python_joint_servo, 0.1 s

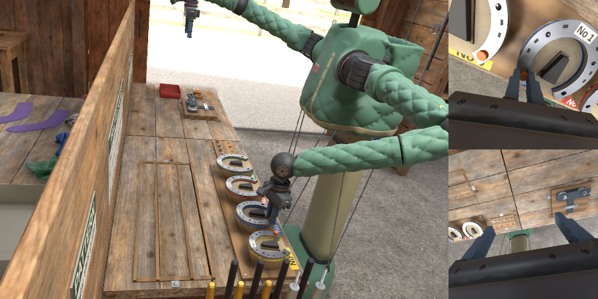R joints 111 51 -95 103 -75 98 -128, 755 -269 1370, 0 0 -100, 0 -100 0, 110. L joints 90 91 -118 116 -104 65 -137, 513 604 931, 0 0 -100, 24 -97 0, 13. Torso joints 827. Base. Camera 977 1530 1664, -24 -86 -44, -97 19 15
right.servo_j([1.930, 0.886, -1.657, 1.792, -1.310, 1.708, -2.228])
right.gripper.move(0.110)
left.servo_j([1.577, 1.586, -2.064, 2.030, -1.808, 1.137, -2.397])
left.gripper.move(0.013)
torso.move(0.827)
base.move(0.000, 0.000, 0.000)

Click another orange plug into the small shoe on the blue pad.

right.servo_j([1.931, 0.886, -1.657, 1.791, -1.309, 1.709, -2.228])
left.servo_j([1.574, 1.587, -2.062, 2.031, -1.807, 1.133, -2.397])
left.gripper.move(0.000)
torso.move(0.826)
